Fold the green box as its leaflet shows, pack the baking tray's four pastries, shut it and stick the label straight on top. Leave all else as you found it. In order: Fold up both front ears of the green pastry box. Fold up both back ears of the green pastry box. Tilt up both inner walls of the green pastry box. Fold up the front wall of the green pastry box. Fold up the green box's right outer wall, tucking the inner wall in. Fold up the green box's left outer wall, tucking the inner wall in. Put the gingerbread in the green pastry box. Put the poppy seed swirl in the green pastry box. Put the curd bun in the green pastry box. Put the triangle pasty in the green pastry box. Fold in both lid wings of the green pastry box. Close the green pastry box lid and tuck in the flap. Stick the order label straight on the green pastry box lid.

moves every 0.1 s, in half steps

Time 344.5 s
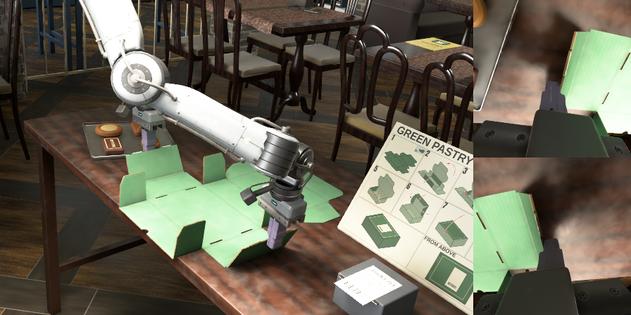C525 R535677518495600508561509421000e463589511 L456678618506600493561491421000e409589694

R454482556510500507500 L548478443493500492500
R459496551508500506500 L541494449494498493500
R469506539504500506500 L530504463495498497500
R496504505498500499500 L504502495502500501500
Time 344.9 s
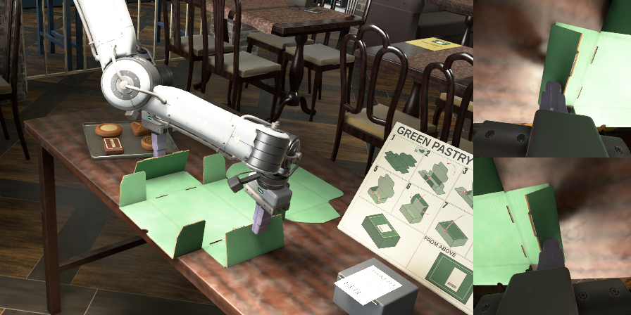C525 R527677528492599511561514422000e458593516 L463676609509599489562486422000e413593687

R522496471493500490500 L479496528511500505500
R538480451494500480500 L464486545520500505500
R538470451497500472510 L458476549524500500500
R516470474501496474509 L475472530522502495500
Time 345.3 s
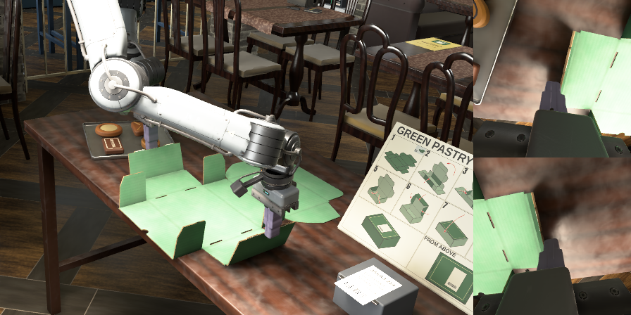C525 R535672518508599508562501422000e453592510 L456672618508600504561498421000e425593694

R490476502506488483500 L498474504518506490500
R476478513508484486500 L513476491516510490500
R475478515508484486513 L516476490515510487510
R462486520502474490500 L523484488512522492509
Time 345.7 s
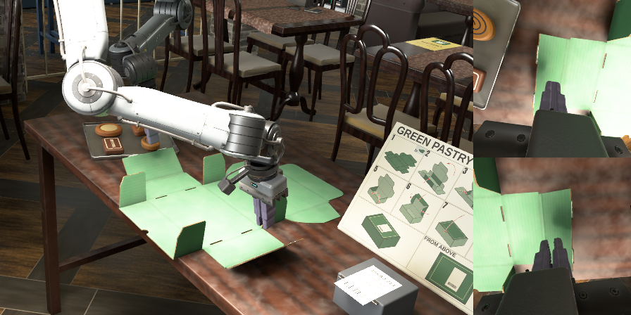C525 R529667521517597514572497430008e442594506 L459667615518597513554501416000e461594688

R446496526495458496526 L539494483511540501512
R433502531492446498500 L542498475510548507500
R432502528490444498534 L544500472509550509507
R435502527490444498500 L546502471507552510500
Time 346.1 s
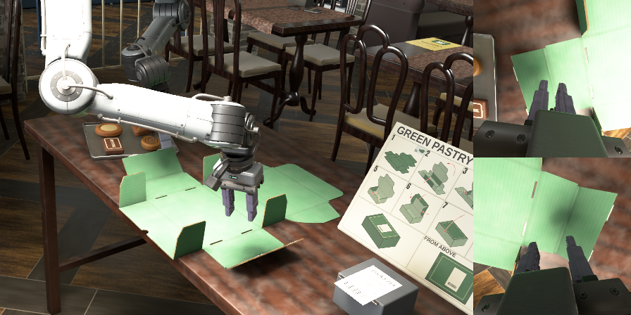C525 R515667528514598514593492465047e433593501 L468667610518597513520510402017e460595686

R434502529490444498518e461492480 L545500470507552510507
R434502529490446498500 L544500472507552508500
R434500529490446498513 L546500471507552508505
R435500527490444498500 L546500471507552508500
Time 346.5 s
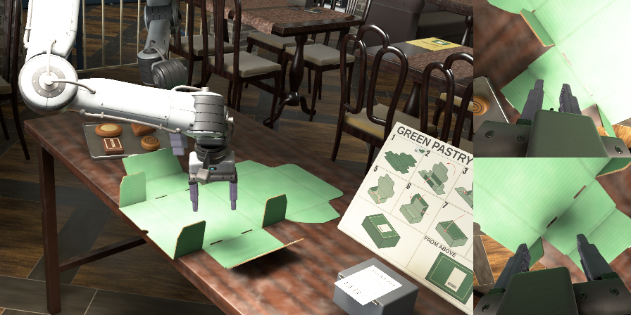C525 R500667534511599511599488508073e425590496 L479667603516598512479515403027e453597683

R433502526490444498514 L546500471506552507505
R432504528490446498500 L546500471506552507500
R430504532490446498507 L544502472507552508506
R431516536492452498500 L544508472507550510500
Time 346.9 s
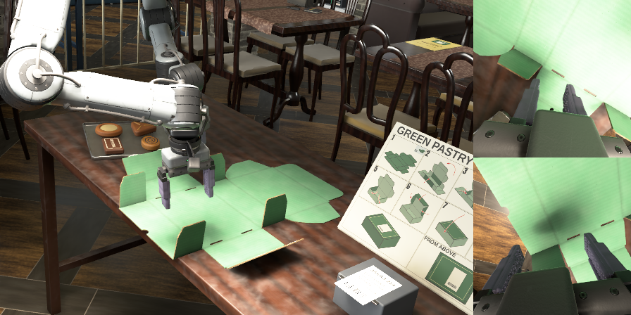C525 R485668541509599507587489549094e419586490 L489667597515598511442518421038e451599676

R428536542493462501500 L546516473504550511500
R428552546494476504500 L537540477498540514500
R434564547494490504500 L521570488490524517500
R446560541496498505500 L507576494488510517500
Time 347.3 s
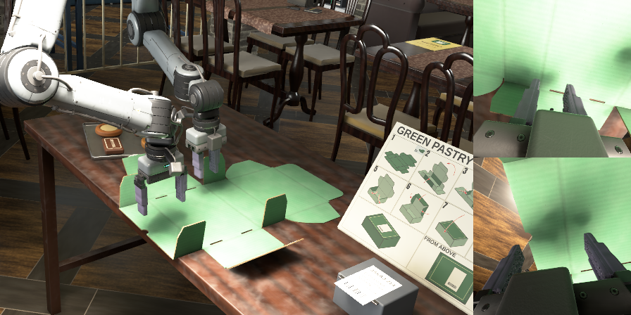C525 R470680551505600503578494562094e416586490 L495679593505600505422507438038e445601664

R460548530 L500562500490504513500
R479528517499502502500 L500538500492500507500
R491510505 L500516500
hold
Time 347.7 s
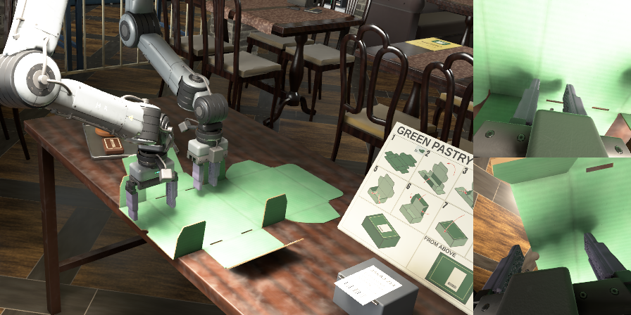C525 R465685554503600503579496562094e416587492 L495686593500600500421500438038e441601659

R500500500
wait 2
L500498500
R501498503
hold
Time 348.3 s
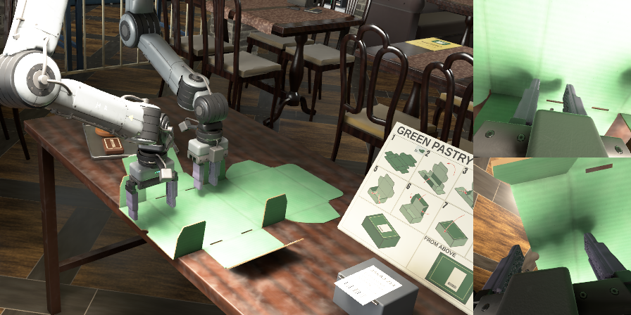C525 R465685555503600503579496562094e416587492 L495686593500600500421500438038e441601659

L499500502
hold
hold
R498510499 L499516497
R497520497 L497530497500502500500
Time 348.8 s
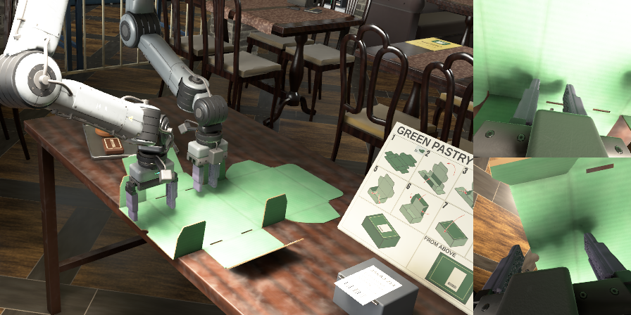C525 R465687555503600503579496561094e416587492 L495688593500600500421500438038e441601658

R497524497 L499528497
R498522499 L499520497
R499518502 L498516499
R501514503 L495514497
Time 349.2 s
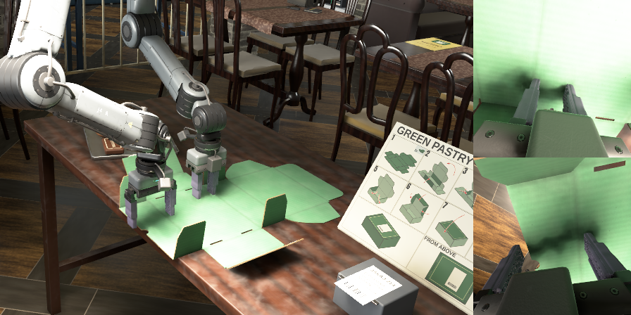C525 R465691555503600503579496562094e418588493 L495692592500600500421500439038e442601657

R504510502 L495512497
R505506503 L493516497
R512504508 L493518497
R518500513
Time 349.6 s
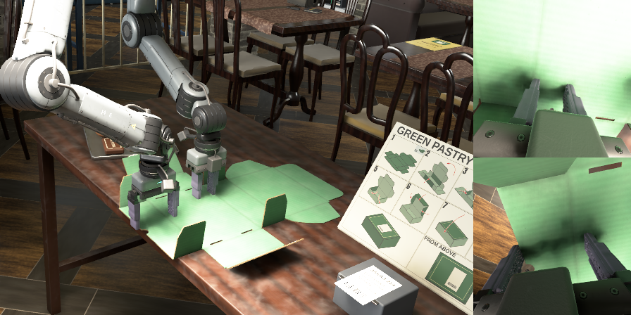C525 R466693556503600502579496562094e419589495 L495692592500600500421500439038e442601656

R515492511499500502500
R517484512497502503500
R518472513496502505500
R521466516497500505500
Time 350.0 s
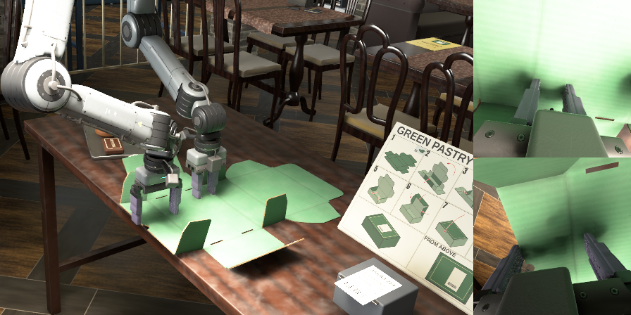C525 R467689556497600498579504562094e419591499 L495692592500600500421500439037e443601657

R524466520497500505500
R527466523497502505500 L493518497
R530468525497502505500
R527476523499502502500
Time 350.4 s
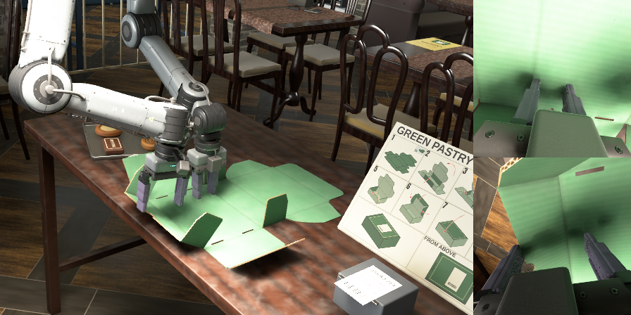C525 R470683558489599492578514561094e417596511 L495692592500600500421500439037e443601657

R503502503506502492500e497488468
R474526484515502483500
R470540475518502480500
R481542480515500483500
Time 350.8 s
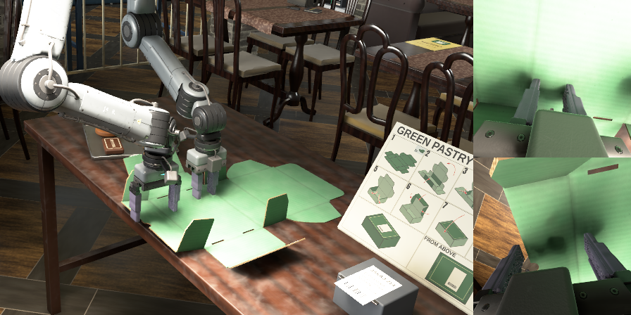C525 R466689555500600500579500561094e417591498 L495692592500600500421500439037e442601656

R501528498506500492500
R517510512497500501500
R518492513
R512478508499500502500
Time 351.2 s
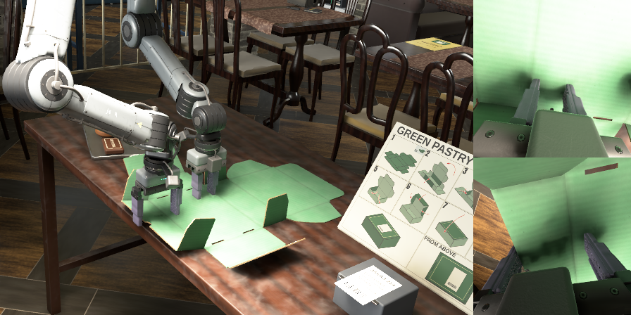C525 R468691557500600500579500561094e420591498 L495692592500600500421500439037e443601656

R517470512
R520468514
R525468518
R527470519503500499472
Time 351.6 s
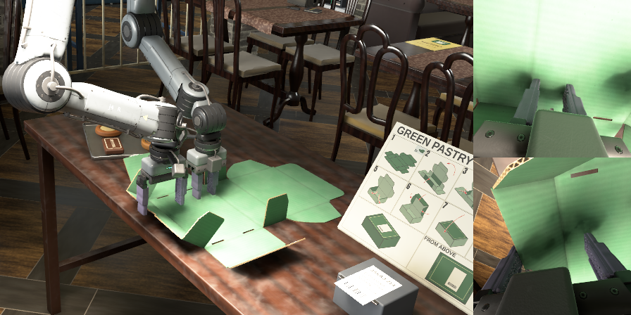C525 R471684559499600499579502561094e418592501 L495692592500600500421500439037e443601656

R525474518508500502500
R517480512515500507460
R508486506516500508460
R504488500516500508460e489510528
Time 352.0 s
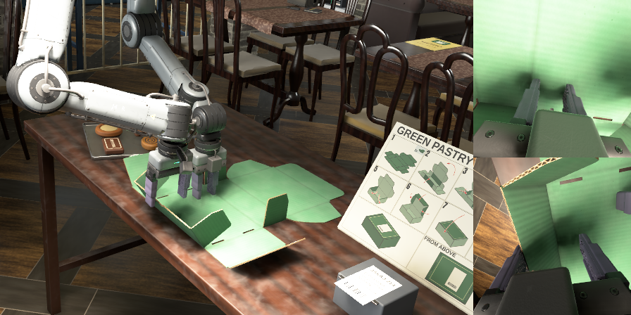C525 R473680561493599508579500562073e416595508 L495692592500600500421500439037e443601656

R503490499516500509460
R500492500515500511460
R503492499513500510465
R501494498510500507500
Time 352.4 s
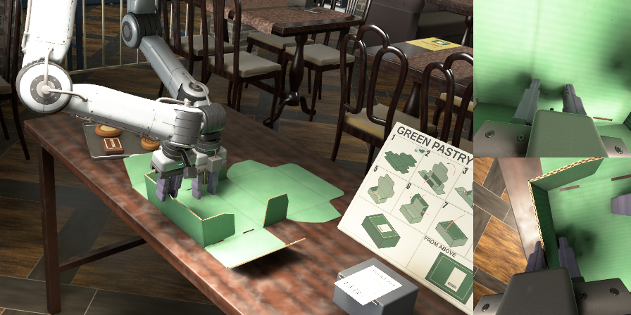C525 R473678562485597519579500562017e417597513 L495692592500600500421500439037e443601656

hold
R502500496502500501500
hold
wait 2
R502500496500500500495
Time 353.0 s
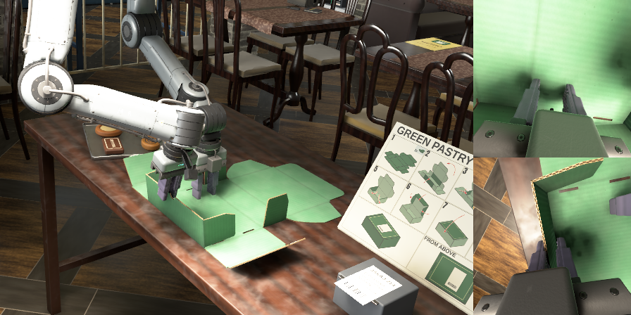C525 R473678562484597521579500562017e418597514 L495692592500600500421500439037e443601656

hold
hold
R500500496500500500496
hold
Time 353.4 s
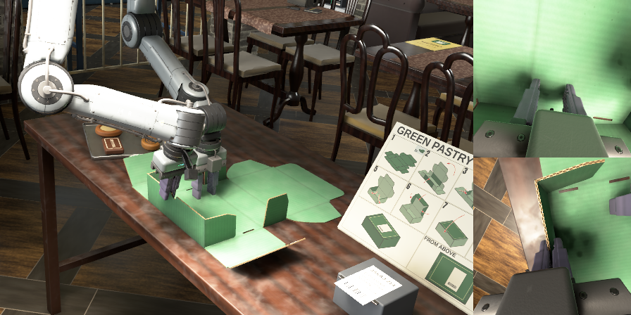C525 R473678562484597521579499562008e418597514 L495692592500600500421500439037e443601656

R500502496500500500497
hold
R500502496497500501497
L494506499
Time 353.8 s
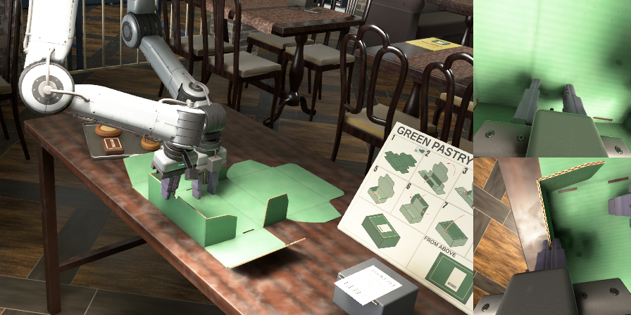C525 R473678562484597521579499562003e418597514 L495692592500600500421500439037e442601656

L496486500
R500506496500500500505 L497456501
R503512499 L505424503
R504514500 L509412509500498500505
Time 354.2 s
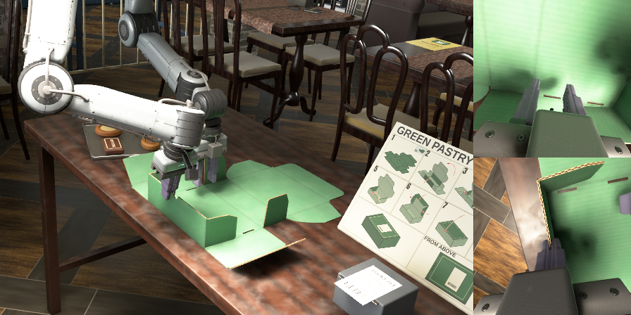C525 R473678562485597521579499562002e418597514 L495680592500600500421500439038e440602659

R504516500 L511412518
L510432531500500500523
L514464546
L515488558502500501540
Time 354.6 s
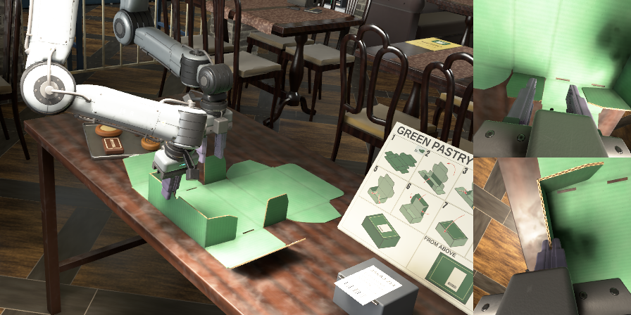C525 R473678562484597521578500562003e419598514 L497668600500600500421500438055e436601665

L516500560502500501532
L514506557500500500532
L512504552
L508502535
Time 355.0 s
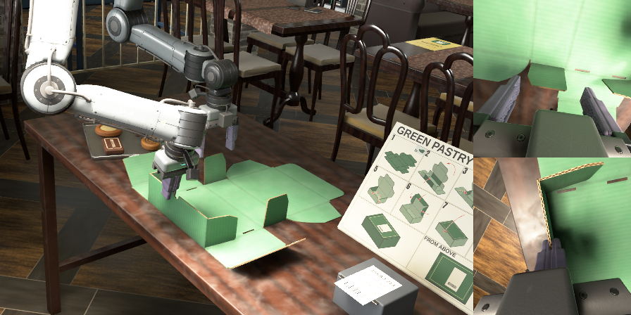C525 R474678562484597521578500562003e419598514 L500669612500600500421500438094e431601668

L506502516
hold
hold
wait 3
L503498499
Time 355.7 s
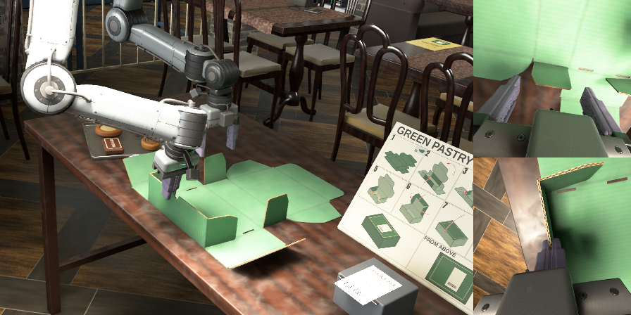C525 R474678562484597521578500562003e419598514 L500669613500600500421500438094e430601668

hold
hold
L502500501
hold
L502504501
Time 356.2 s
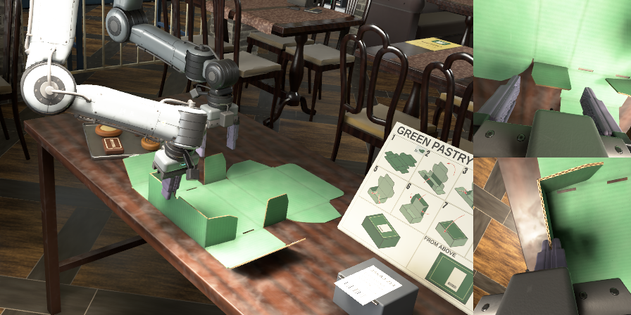C525 R474678562484597521578500562003e419598514 L500669613500600500421500438094e430601668

L502522501
L500540500
L496554500
L493556497
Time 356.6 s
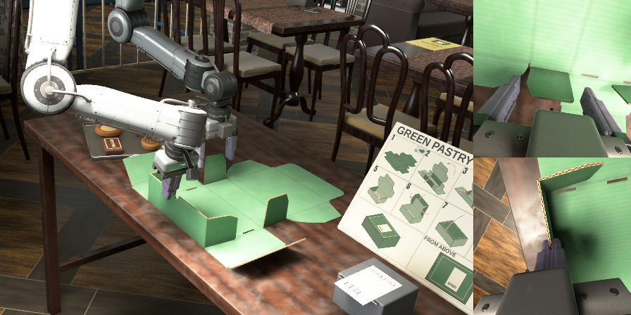C525 R474678562484597521578500562003e419598514 L500679612500600500421500438094e432601668

L486534492
L479508484
L476490485
L471480482
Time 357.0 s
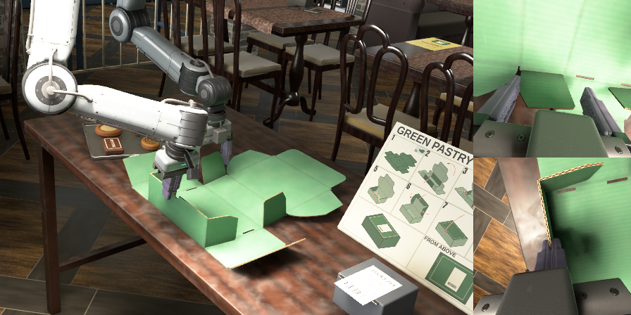C525 R474678562484597520578500562003e419598514 L497680610501600501422501438094e432601669

L464476477
L458476472
L453480468
L450484466
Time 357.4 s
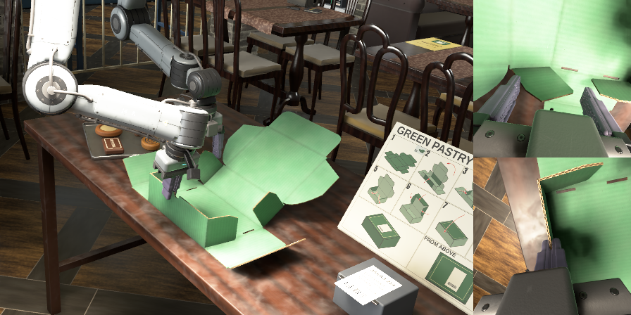C525 R474678562484597520578500562003e420598514 L490674606503600501422503438094e432600673

L449490463
L451498462
L455506464
L459510466
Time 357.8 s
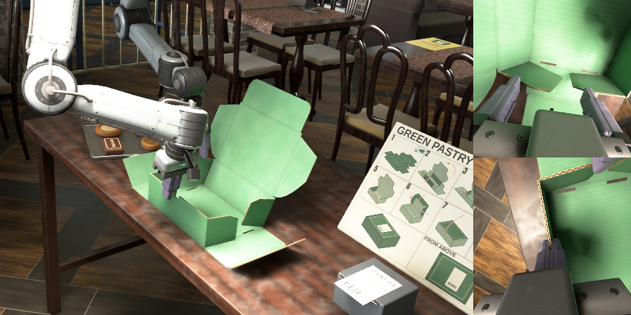C525 R474678562484597521578500562003e419598514 L481672598502600501422503438094e433600674

L465514471497502505500
L473514477
L479514484
L482514487
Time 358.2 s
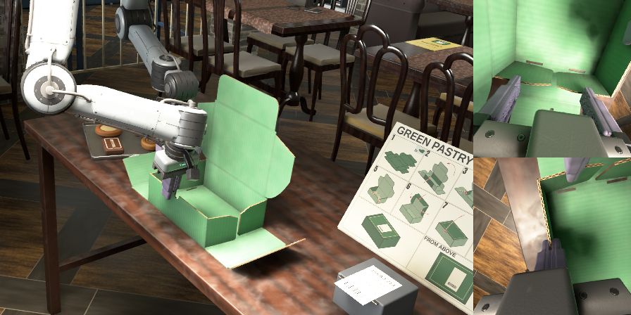C525 R474678562484597521579500562003e419598514 L477673594502600501422502438093e434601672

hold
L484512491
hold
hold
